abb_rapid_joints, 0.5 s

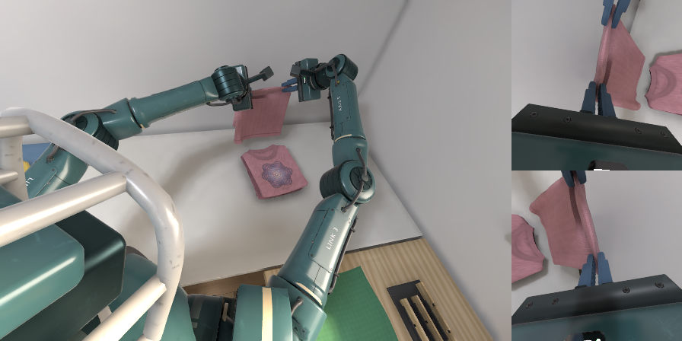R joints 99 31 -74 35 -70 69 -118, 725 -257 1026, 55 54 -64, 61 26 74, 7. L joints 103 -12 -86 47 -123 63 -12, 671 -139 1025, 79 -19 -58, -61 -28 -74, 6. Torso joints 252. Base. Camera 38 -171 1444, 62 -3 -78, 8 -99 10
T_ROB_R: MoveAbsJ [98.5,30.5,-74.4,35.5,-70.0,68.5,-117.6], vmax, fine, tool0;
T_ROB_R: g_MoveTo 6.5;
T_ROB_L: MoveAbsJ [102.8,-11.7,-86.1,47.1,-123.0,62.8,-12.1], vmax, fine, tool0;
T_ROB_L: g_MoveTo 6.3;
Set_torso [252.1];
Set_base [0.0,0.0,0.0];

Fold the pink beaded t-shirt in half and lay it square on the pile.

T_ROB_R: MoveAbsJ [96.0,33.0,-74.3,40.2,-70.2,65.8,-116.8], vmax, fine, tool0;
T_ROB_R: g_MoveTo 4.1;
T_ROB_L: MoveAbsJ [101.3,-11.3,-87.7,49.3,-124.7,62.8,-9.3], vmax, fine, tool0;
T_ROB_L: g_MoveTo 4.9;
Set_base [0.0,-0.1,0.0];
